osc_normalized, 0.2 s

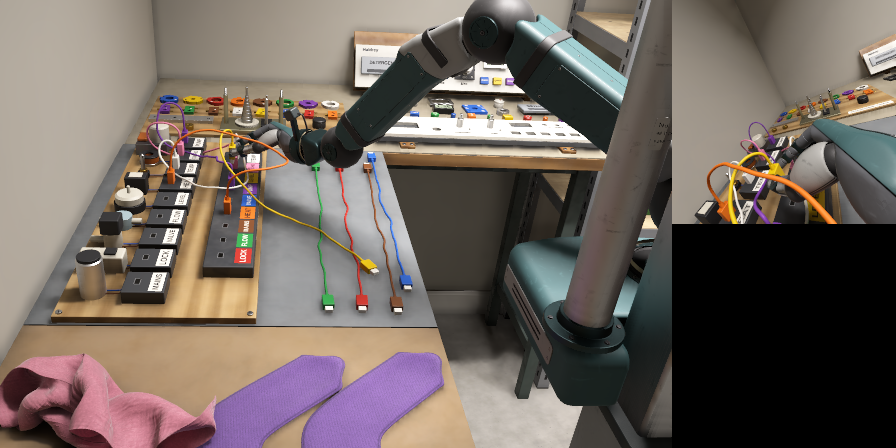R 556 604 96, 5 92 -38, 100 -5 2, 5, tips 16 33 124, 16 61 126, 7 45 64. Base. Camera -633 523 608, 87 -9 -49, -7 -100 6

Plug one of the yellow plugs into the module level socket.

[-0.001, -0.002, -0.016, 0.000, 0.000, 0.000, 1.00, 0.000, 0.000, 0.000, 0.000, 0.000, 0.000, 0.000, 0.000, 0.000, 0.000, 0.000, 0.000]
